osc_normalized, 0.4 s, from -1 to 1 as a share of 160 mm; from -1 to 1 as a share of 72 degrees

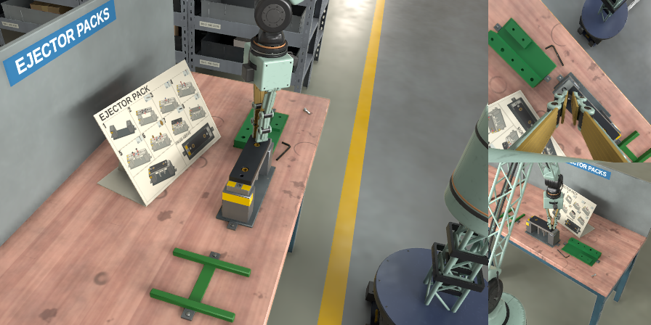R 228 -736 152, 0 0 -100, 78 62 0, 11. Camera 1184 -546 821, -76 -18 -63, -28 96 6

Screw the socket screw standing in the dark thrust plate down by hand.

[-0.001, 0.000, -0.002, -0.001, -0.002, -0.121, 0.71]
